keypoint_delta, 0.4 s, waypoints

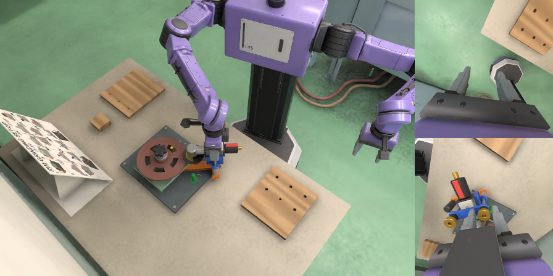R -15 958 606, 0 100 0, -5 0 -100, 38. L 468 943 574, 0 100 0, -91 0 42, 59. Base. Camera 1965, -3 82 57, 100 4 0

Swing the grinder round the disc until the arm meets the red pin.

R499484502499500500502500500 L500500500 B500500500
